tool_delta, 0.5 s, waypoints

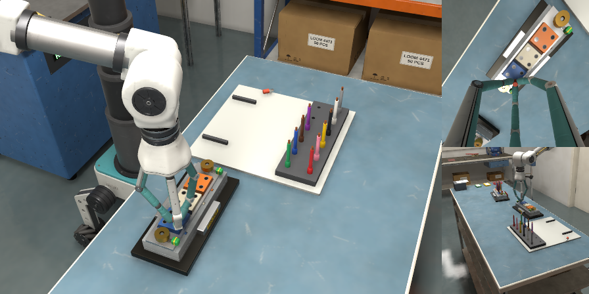R -115 674 555, 0 100 0, 97 0 -25, 6, tips 0 -10 199, 9 5 199, -8 4 199. Base. Camera 754, -3 67 74, 100 5 0

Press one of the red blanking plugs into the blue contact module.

R502499514500500500519t500523491i473484487m527483486 B500500500
